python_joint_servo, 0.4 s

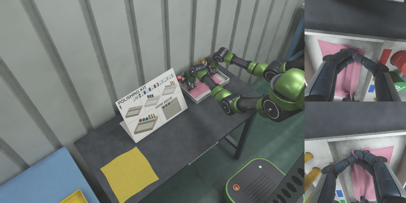R joints -13 37 50 -11 -49 -164, 736 -91 887, 0 0 -100, -100 -1 0, 0, tips 0 -7 143, 12 6 145, -12 5 145. L joints -11 35 53 -10 -49 -165, 734 113 887, 0 0 -100, 100 1 0, 0, tips 0 7 143, 12 -7 145, -12 -7 145. Torso joints 699. Base. Camera -175 963 2321, 53 -32 -78, -59 -80 -8
right.servo_j([-0.220, 0.648, 0.878, -0.188, -0.847, -2.855])
right.gripper.move(0.000)
right.move_thumb(0.000, -0.007, 0.143)
right.move_index(0.012, 0.006, 0.145)
right.move_middle(-0.012, 0.005, 0.145)
left.servo_j([-0.184, 0.619, 0.929, -0.167, -0.862, -2.878])
left.gripper.move(0.000)
left.move_thumb(0.000, 0.007, 0.143)
left.move_index(0.012, -0.007, 0.145)
left.move_middle(-0.012, -0.007, 0.145)
torso.move(0.699)
base.move(0.000, 0.000, 0.000)

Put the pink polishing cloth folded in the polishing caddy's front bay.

right.servo_j([-0.220, 0.648, 0.875, -0.188, -0.843, -2.855])
right.gripper.move(0.014)
right.move_thumb(0.000, -0.018, 0.145)
right.move_index(0.012, 0.016, 0.146)
right.move_middle(-0.012, 0.016, 0.146)
left.servo_j([-0.184, 0.619, 0.928, -0.167, -0.861, -2.878])
left.gripper.move(0.014)
left.move_thumb(0.000, 0.017, 0.146)
left.move_index(0.012, -0.017, 0.147)
left.move_middle(-0.012, -0.017, 0.147)
